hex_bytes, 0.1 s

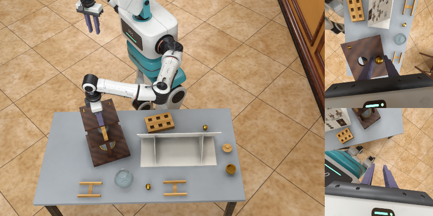R -388 1149 1434, 0 100 0, -94 0 35, 32. L -325 1300 954, 1 100 -1, 27 -1 -96, 40. Base. Camera 1655, -2 79 62, 100 2 0

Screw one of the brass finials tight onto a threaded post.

800800800800800800BF980180080F803804576B08800800800
